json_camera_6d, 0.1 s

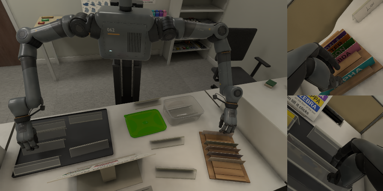R -562 256 800, -2 79 62, 33 59 -74, 14, tips 17 28 123, 25 59 124, 6 59 124, -13 40 65. L 460 194 910, -6 73 68, 9 -67 73, 16, tips 17 -31 124, 25 -63 125, 6 -63 124, -14 -63 121. Base. Camera 814, 7 -73 -68
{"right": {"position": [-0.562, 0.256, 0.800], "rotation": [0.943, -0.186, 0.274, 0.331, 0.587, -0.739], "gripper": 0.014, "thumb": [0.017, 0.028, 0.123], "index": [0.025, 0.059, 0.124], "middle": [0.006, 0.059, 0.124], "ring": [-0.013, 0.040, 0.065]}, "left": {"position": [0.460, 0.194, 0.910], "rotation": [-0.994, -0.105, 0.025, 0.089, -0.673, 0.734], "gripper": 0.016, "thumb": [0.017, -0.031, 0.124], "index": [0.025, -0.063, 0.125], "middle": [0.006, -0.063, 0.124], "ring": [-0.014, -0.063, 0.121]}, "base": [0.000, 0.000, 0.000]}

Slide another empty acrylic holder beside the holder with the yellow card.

{"right": {"position": [-0.547, 0.253, 0.805], "rotation": [0.943, -0.187, 0.274, 0.331, 0.587, -0.739], "gripper": 0.000, "thumb": [0.017, 0.034, 0.122], "index": [0.025, 0.055, 0.123], "middle": [0.006, 0.056, 0.123], "ring": [-0.013, 0.040, 0.062]}, "left": {"position": [0.459, 0.202, 0.917], "rotation": [-0.995, -0.099, 0.012, 0.076, -0.674, 0.735], "gripper": 0.016, "thumb": [0.017, -0.030, 0.124], "index": [0.025, -0.064, 0.125], "middle": [0.006, -0.063, 0.124], "ring": [-0.014, -0.063, 0.121]}, "base": [0.000, 0.000, 0.000]}
